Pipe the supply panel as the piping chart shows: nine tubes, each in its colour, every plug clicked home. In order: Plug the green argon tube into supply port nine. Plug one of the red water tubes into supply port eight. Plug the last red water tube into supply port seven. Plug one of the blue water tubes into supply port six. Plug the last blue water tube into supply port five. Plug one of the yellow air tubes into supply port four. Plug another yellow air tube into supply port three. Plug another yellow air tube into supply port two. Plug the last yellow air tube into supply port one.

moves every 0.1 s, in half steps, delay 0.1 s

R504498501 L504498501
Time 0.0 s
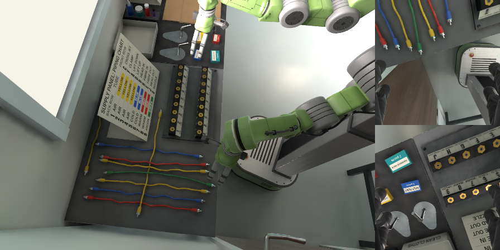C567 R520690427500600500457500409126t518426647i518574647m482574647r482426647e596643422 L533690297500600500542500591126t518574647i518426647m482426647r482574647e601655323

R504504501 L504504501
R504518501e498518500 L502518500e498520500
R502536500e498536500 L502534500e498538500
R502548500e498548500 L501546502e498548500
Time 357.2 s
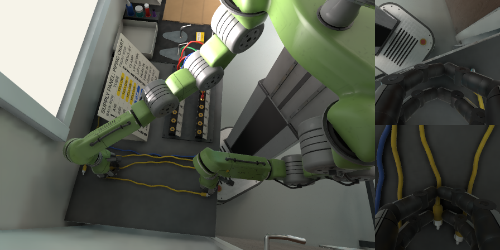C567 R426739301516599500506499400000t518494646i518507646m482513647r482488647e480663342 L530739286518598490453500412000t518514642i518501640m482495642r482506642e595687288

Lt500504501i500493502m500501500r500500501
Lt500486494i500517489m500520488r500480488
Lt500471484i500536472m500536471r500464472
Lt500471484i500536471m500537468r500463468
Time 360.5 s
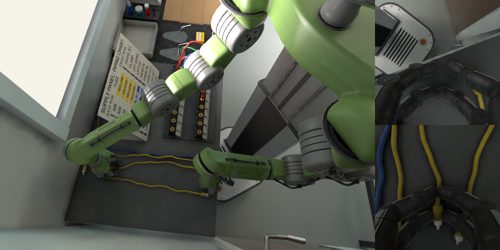C567 R426739301516599500506499400000t518494646i518507646m482513647r482488647e480663342 L530739286518598490453500412010t518519644i518493644m482493644r482508644e595687288

Lt500473484i500534471m500536468r500463469
Lt500479488i500526479m500531475r500469476
R503498501e499488498 L501490502501496502500t500483490i500522483m500527479r500473479
R507498501500504500500 L499472507503488505500t500492496i500508494m500513491r500487491
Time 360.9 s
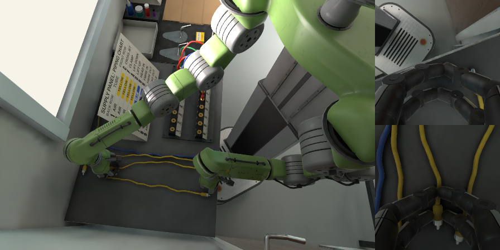C567 R426739301516599500506499400000t518494646i518507646m482513647r482488647e480663342 L530739286518598490453500412000t518511642i518502639m482496641r482505641e595687288

R512498501501508502500 L495460513503478507500t500505502i500486505m500490503r500509503
R512500501501508502500 L493464517503470507500t500512504i500475507m500479506r500520506
R511498499500508500500 L488476521503466507500r500520506
R509500500500508500500 L486490522502464508500t500507503i500485504m500487504r500513504
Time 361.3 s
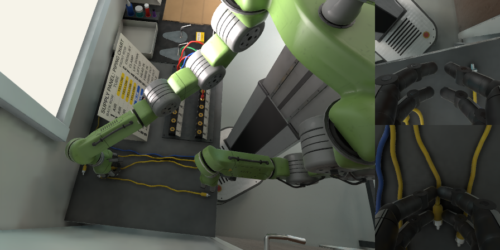C567 R427739301515599500501500400000t518494646i518507646m482513647r482488647e482663342 L528732288515599495469500405016t518519645i518487645m482484645r482516645e595683288

R508500498500508500500 L484496523501462506500t500500501i500495501m500497501r500503501
R508500498500506500500 L484498523501462506500i500500501m500501500r500498500
R511498499500506500500 L485498525501462506500t500498500i500502500m500503500r500497500
R511498499500506500500 L484498523501462506500t500498500m500503500r500497500
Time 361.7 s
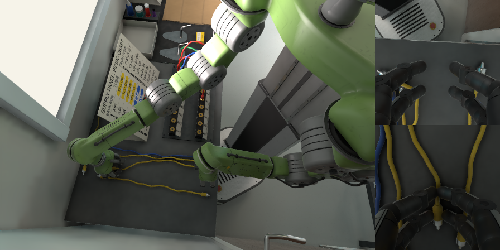C567 R429739301515599499496500400000t518494646i518507646m482513647r482488647e483663342 L524731293511599499496499400027t518522647i518478647m482477647r482523647e594681287

R509500500500508500500 L485500525501464506500m500503500
R508498498500508500500 L485500525501464506500i500501500r500498500
R508498498499508498500 L488498521501464506500t500499500i500501500
R509500500499506498500 L497498517500462504500t500499500i500501500m500501500
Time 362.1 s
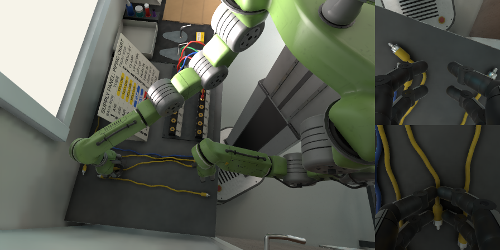C567 R430739300515599499490500400000t518494646i518507646m482513647r482488647e484664343 L521731298507600501522500403024t518520647i518480647m482480647r482520647e592680287

R507500501500506500500 L506498513499462503500i500501500m500501500r500499500
R509498500500506500500 L510500513501462502500i500501500m500501500r500499500
R509498500500506500500 L509498514501462502500m500501500
R509500500500506500500e503498501 L508498512499462503500t500499500i500501500m500501500r500499500e507502497
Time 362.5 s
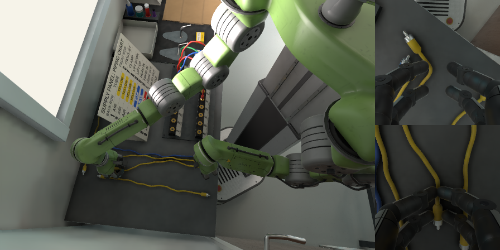C567 R432739300516599498486500401000t518494646i518507646m482513647r482488647e485664343 L522731301504600502548500412022t518519646i518481647m482481647r482519647e594679286

R506500499500506500500e504504500 L508500512498464501500m500501500r500499500e507508497
R506498499500506500500 L510500511500464500500
R506498499500506500500 L508498512500464500500
R506498499500506500500 L507498510500470500500
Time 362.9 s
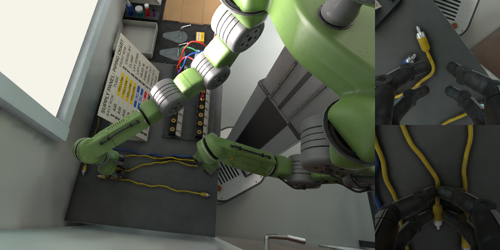C567 R433739300515599497482500402000t518494646i518507646m482513647r482488647e487665344 L523731303503600503570500429020t518518646i518482647m482482647r482518647e595679285

R504500500 L506500508500480500500
L504500505501490502500
hold
hold
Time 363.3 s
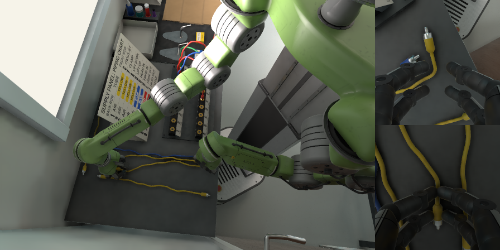C567 R433739300515599497480500402000t518494646i518507646m482513647r482488647e487665344 L524731304502600503579500438020t518518646i518482647m482482647r482518647e597678285

hold
hold
L509504518506490495500
Re499498498 L515508537513482490500e494508501
Re499496498 L518510547518478487500e494516501
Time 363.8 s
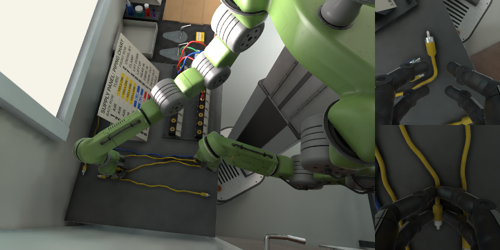C567 R433739300515599497480500402000t518494646i518507646m482513647r482488647e487665344 L525732307504600506581500442020t518518646i518482647m482482647r482518647e597678285

L518512547521476488500
L518514542519478489500
L516516534515482490500
L509520520
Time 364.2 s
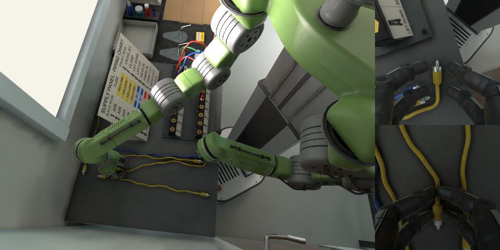C567 R433739300515599497480500402000t518494646i518507646m482513647r482488647e487665344 L528735316510597520590500456020t518518646i518482647m482482647r482518647e596679285

L503524507504496498500
L501522502
L501518502
hold
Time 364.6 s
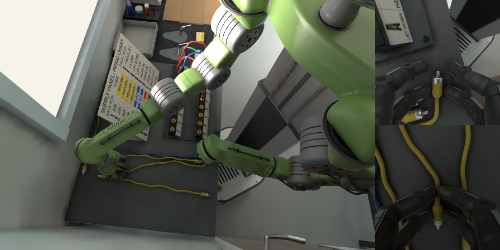C567 R433739300515599497480500402000t518494646i518507646m482513647r482488647e487665344 L529739318511597523591500458020t518518646i518482647m482482646r482518646e596681285

L504506500
Lt500495500i500506500m500504500r500496500
hold
Lt500495500
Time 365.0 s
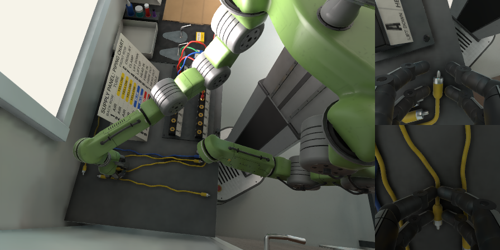C567 R433739300515599497480500402000t518494646i518507646m482513647r482488647e487665344 L529739318511597523591500459016t518516646i518484647m482483646r482518646e596681284

Lt500495500i500506499m500504500r500496500
L503506501t500495500i500506500m500504501
Lt500495500r500496501
Lt500495500i500505500m500501501r500501501
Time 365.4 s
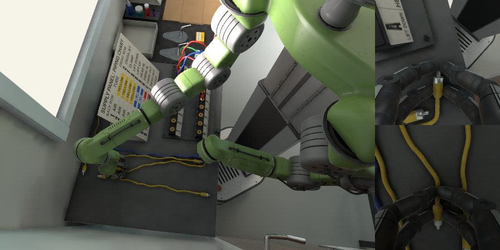C567 R433739300515599497480500402000t518494646i518507646m482513647r482488647e487665344 L528739318511597523591500459003t518509646i518491647m482487646r482515646e596681284

Lt500495500i500505500m500498500r500501500
Lt500493496i500512494m500512495r500488495
Lt500482489i500528482m500529484r500471485
Lt500487492i500521487m500522490r500478490
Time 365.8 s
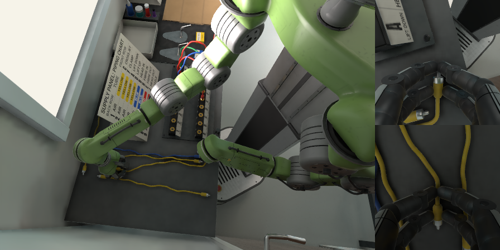C567 R433739300515599497480500402000t518494646i518507646m482513647r482488647e487665344 L528739318511597523591500459000t518506646i518494647m482489646r482513645e596681284

Lt500495497i500510495m500511496r500489496
Lt500501500i500501499m500503500r500497500
hold
Lt500500499i500501499m500504499
R503496501 L504502500
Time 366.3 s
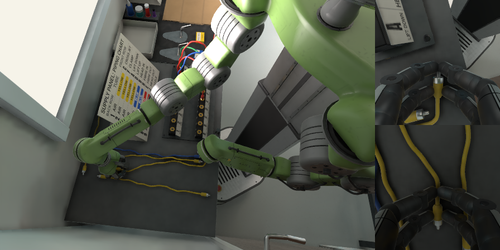C567 R433739300515599497480500402000t518494646i518507646m482513647r482488647e487665344 L528739318511597523591500459000t518507646i518494646m482489646r482513646e596681285

R503488501 L504494500
R503478501 L504480500i500502499r500496499e498502501
R502464499 L503464501e496504502
R503468501 L500466500t500494498i500508496m500511496r500490496e495502503
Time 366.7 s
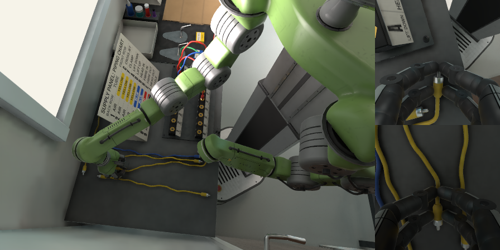C567 R433736300515599497480500402000t518494646i518507646m482513647r482488647e488664344 L529737318511597523591500459000t518508645i518494646m482488646r482514646e597681284

R501480502 L500480500t500498499i500502499m500505498r500496498
Lt500499500
Lt500499500
hold
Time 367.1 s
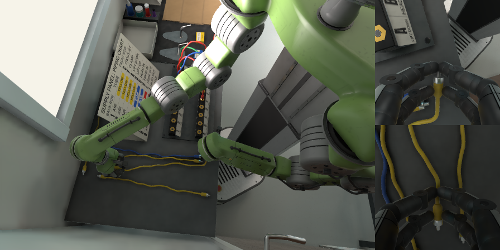C567 R433733300515599497480500402000t518494646i518507646m482513647r482488647e488662344 L529733318511597523591500459000t518508645i518494645m482489646r482514646e596681285

L503500501
Li500503499
hold
Lt500498500
hold
Lt500498499
Lt500498499
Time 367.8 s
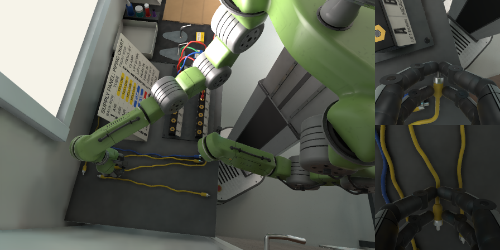C567 R433733300515599497480500402000t518494646i518507646m482513647r482488647e488662344 L529733318511597523591500458000t518507646i518494646m482489646r482514646e596681285

Lr500496499
hold
hold
R498494501500512500500e498488501 L498490486500504500500e496486506
R495486503498522501500 L493482468499510498500e492484511
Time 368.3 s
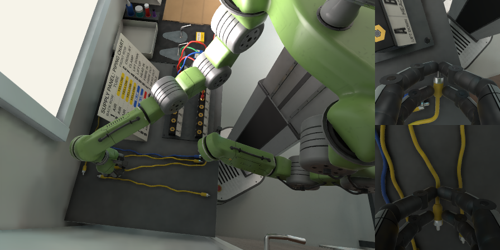C567 R433733300515599497479500402000t518494646i518507646m482513647r482488647e488662344 L529733318511597523591500458000t518507646i518494646m482489646r482514646e596681285

R491480504498530501500 L492478455498514496500
R492484506498534501500 L492478451498514496500
R491482504498534501500e503506512 L490476447499516498500
R494482505496534502500e506516513 L489478445500516500500
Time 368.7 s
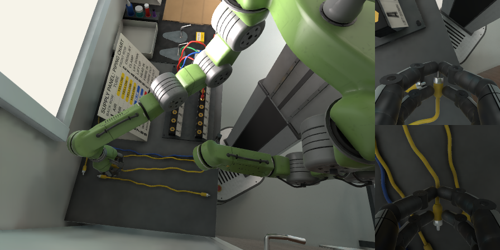C567 R431730300514599492458499409000t518494646i518507646m482513647r482488647e488659346 L527728308515596522586498450000t518507646i518494646m482489646r482514646e594678287

R499484507496534502500 L487486444498518501500
R502486508498532501500 L487492444498518501500
R503492507498530501500 L490496443498518501500
R503496507498530501500 L492496442497520504500
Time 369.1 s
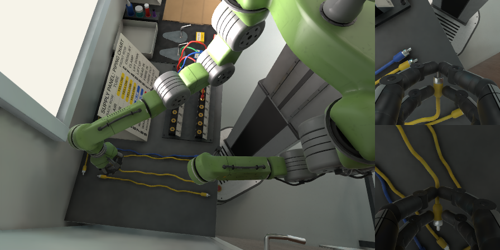C567 R430727301510599488437497422000t518494646i518507646m482513647r482488647e490662349 L524726296518596520579498439000t518507646i518494646m482489646r482514646e590676289

R504500505499528498500 L496498440498520505500m500504499
R504502503500526496500 L498498441498520505500
R504506503502524495500 L497502442499520503500
R504508503501522497500 L492506442498520501500e476502496
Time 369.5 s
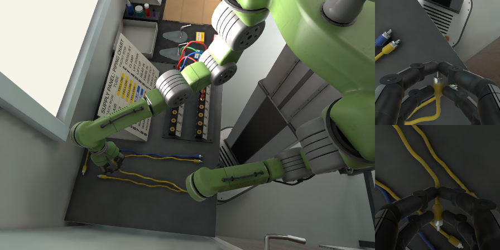C567 R431727302509599485423498436000t518494646i518507646m482513647r482488647e492662350 L523726283517597518570501428000t518507646i518494646m482489646r482514646e587676290

R504510503501520497500e503504501 L489512443498518501500e472498493
R504512503501518497500 L486514447496518502500e470500492
R504516503500516500500 L484518448498518501500e468504489
R504522503500516500500 L485522450498516501500e467506487
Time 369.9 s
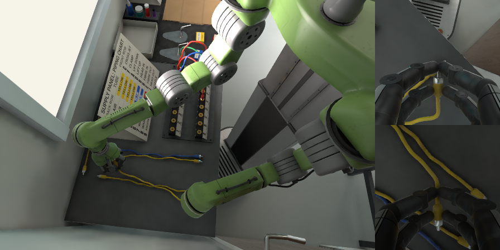C567 R431730302509598485415500448000t518494646i518507646m482513647r482488647e492663351 L520728271519597515559500419000t518507646i518494646m482489646r482514646e581676289

R504528503500514500500 L488530457498512501500e472506489
R503534501500512500500e500508500 L492538469498510501500e480514492
R503534501e499508498 L497538488e491514495
R503526501e499510498 L502534504498500501500e500506500
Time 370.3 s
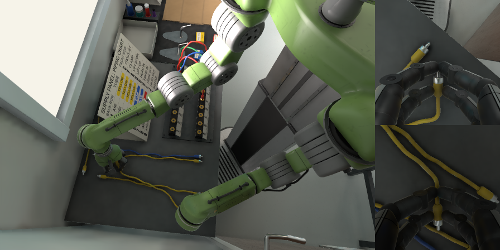C567 R431737302508598484410500456000t518494646i518507646m482513647r482488647e493665351 L518736263521597514552501415000t518507646i518494646m482489646r482514646e575677286

R503514501 L504520509
hold
R503500501
hold
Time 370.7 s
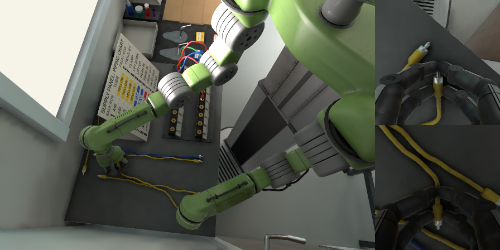C567 R432739302508598484410500456000t518494646i518507646m482513647r482488647e493667351 L518739264521597513552500415000t518507646i518494646m482489646r482514646e576678287

hold
hold
L500500500
hold
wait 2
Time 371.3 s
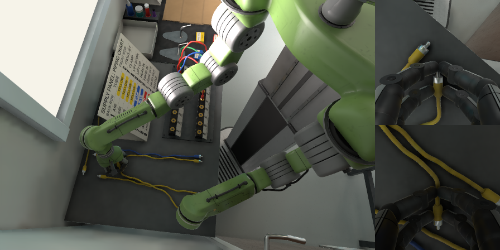C567 R432739302507598484410500456000t518494646i518507646m482513647r482488647e493667351 L518739264521597513552500415000t518507646i518494646m482489646r482514646e576678287

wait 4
Rt500498500i500501500m500497498r500502499 Lt500502500i500499500m500501499r500498499
Rt500491501i500508501m500503499r500497500 Lt500508501i500492501m500495500r500502500
Rt500488501i500512501m500506500r500494500 Lt500511501i500488501m500492500r500505500
Rm500506500r500494500 Li500489501
Rm500505500r500494500 Lt500505500
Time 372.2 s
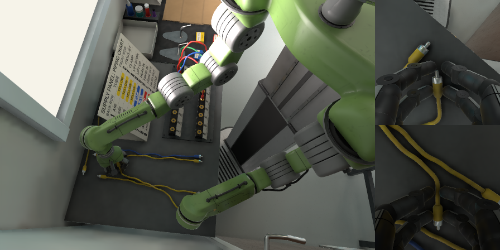C567 R432740302508598484410500456010t518486647i518513646m482515646r482486646e493667351 L518739264521597513552500415010t518514647i518488646m482485646r482516646e576678287

Rt500498500m500504500
hold
R501494502m500501500r500500501 L500494500
R497476504m500499500r500501500 L494476496e489496496
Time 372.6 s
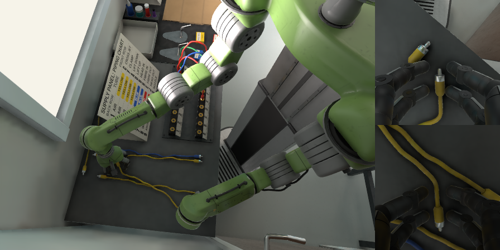C567 R432740302508598484410500456022t518481647i518519647m482520646r482480646e493667351 L518739264521597513552500415021t518519647i518482647m482481646r482519646e576678287

R490456507r500501500 L486456493498498501500
R481430511503500505500 L475438499495496504500
R473418513505500511500 L470434512490490507500
R468430511509500518500 L474454528487480510500
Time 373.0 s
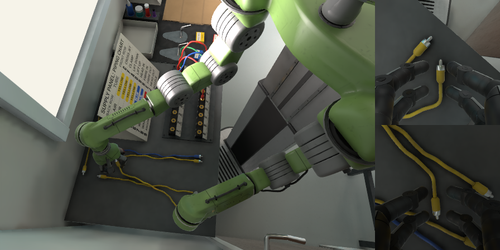C567 R429731303506599485410499456022t518481647i518519647m482519646r482481647e492663352 L515731263519597512554500416021t518519647i518481647m482481646r482519646e574675286

R468454507514502520500 L480484536486474513500
R468470502517502521500 L483504535488468512500
R468478502519502522500 L486512527490466511500
R475486503521504521500 L490514520494466510500
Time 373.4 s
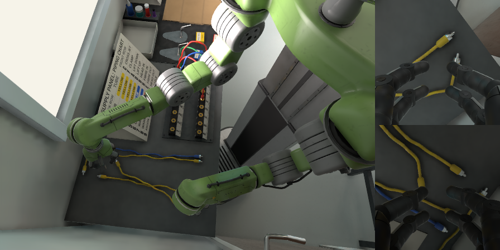C567 R422720305492599493410490457022t518481647i518519647m482519646r482481647e492660350 L509726269510599504568496427021t518519647i518481647m482481646r482519646e577674287

R480486505518506520500 L491512518495464509500
R486486507518506518500 L493510519497464508500
R492486511518508518500 L495510518499464507500
R496484511517508516500 L497508517500464504500
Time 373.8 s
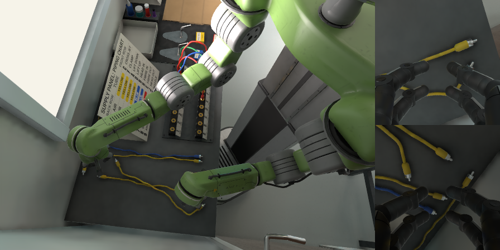C567 R416717306479597507411484458022t518481647i518519647m482519646r482481647e493659346 L507729272503600502585498447021t518519647i518481647m482481646r482519646e580675288

R500484513516510515500e506498493 L496506515500462504500e505506502
R505482515513512514500e513508494 L498504514502462504500e503504501
R511482519512512512500 L498502514502464504500e507500501
R512478521511512510500e508500498 L501500515504464503500e505504502
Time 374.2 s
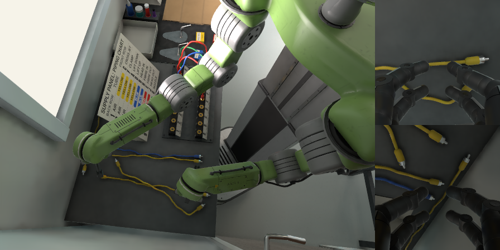C567 R416714309470593520410478463022t518481647i518519647m482519646r482481647e495660345 L506730276500600502596501472021t518519647i518481647m482481646r482519646e581676289

R515476522511514508500e510496498 L501500515504464503500
R517476523510516506500 L500500513504464503500e504504500
R517476523510516506500 L500498513504464503500e504500500
R517478523509518505500 L501498515505462502500e505502502
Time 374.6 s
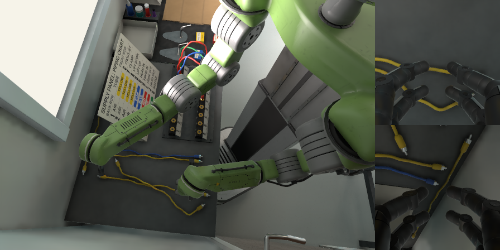C567 R418709314466589529408475470022t518481647i518519647m482519646r482481647e498660345 L505731279497600504600503498021t518519647i518481647m482481646r482519646e583676289

R519478522506518504500 L501496515505464502500e504504500
R517480521505514502500 L500496513505470502500e503506501
R512484516505510502500 L501496511503478501500e503506501
R506490508503506501500 L501498506503488501500
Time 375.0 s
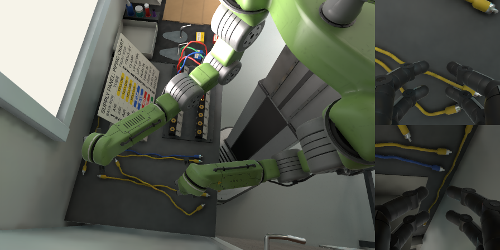C567 R422705319467587538406473479022t518481647i518519647m482519646r482481647e500659345 L505730281494600506597504523021t518519647i518481647m482481646r482519646e584677289

hold
hold
hold
B500500502
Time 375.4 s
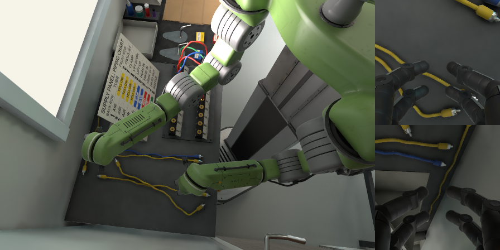C567 R422704320468586540405473482022t518481647i518519647m482519646r482481647e500658345 L505730282494600507596504528021t518519647i518481647m482481646r482519646e584677289

B497498513
B492495530
B488492546
B487492551
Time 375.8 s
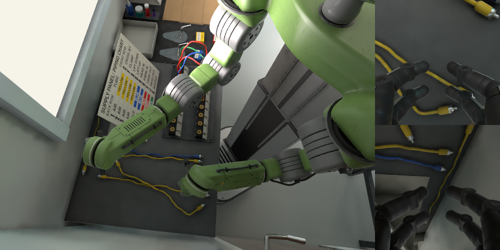C567 R423704314467586538406474478022t518481647i518519647m482519646r482481647e501658344 L508730280494600507595504532021t518519647i518481647m482481646r482519646e587677291

B489493546
B493495531
hold
hold
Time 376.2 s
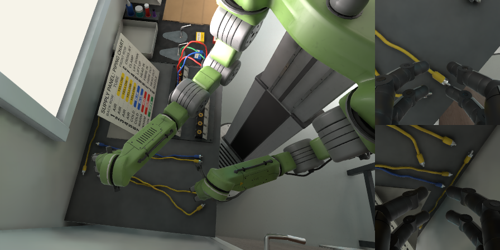C567 R432703301461586534410473466022t518481647i518519647m482519646r482481647e504658339 L520730277492600506590504544021t518519647i518481647m482481646r482519646e596677297

L498500499
hold
hold
hold
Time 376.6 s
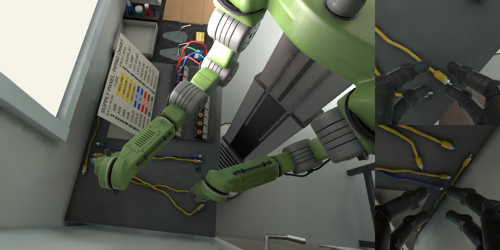C567 R431704300462586534410474466022t518481647i518519647m482519646r482481647e504658338 L519730277493600506590504544021t518519647i518481647m482481646r482519646e596677297

hold
hold
hold
R496504509498506499500 L499500511500490500500
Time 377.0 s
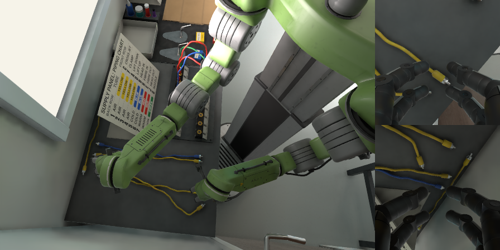C567 R431704300462586534410473466022t518481647i518519647m482519646r482481647e504658338 L519730277492600506590504544021t518519647i518481647m482481646r482519646e596677298

R493506521496514499500 L498498523502478499500
R491508527495518497500 L497496534502468499500
R488510530495520497500 L496498537502466499500e504498499
R486514531493520498500 L494498539502464499500e503506497
